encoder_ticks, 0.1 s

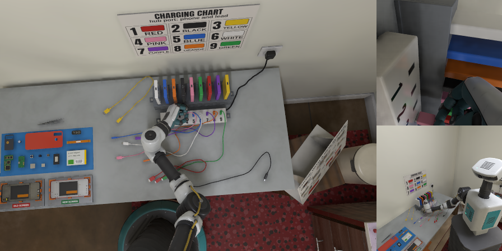R joints 0 35 67 -34 -75 40, 278 -672 885, -60 -60 -53, 66 -74 9, 0, tips 18 40 106, 20 49 107, 6 44 68, -9 40 60, -21 40 55. Torso joints 430. Base. Camera 118 -468 2091, 11 -13 -99, -80 -59 -1
2048,2450,2807,1656,1192,2500,0,18,40,106,20,49,107,6,44,68,-9,40,60,-21,40,55,430,0,0,2048

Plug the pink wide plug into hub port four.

2048,2443,2787,1654,1211,2514,0,21,62,90,25,30,91,6,44,65,-9,40,57,-21,41,53,430,0,0,2048
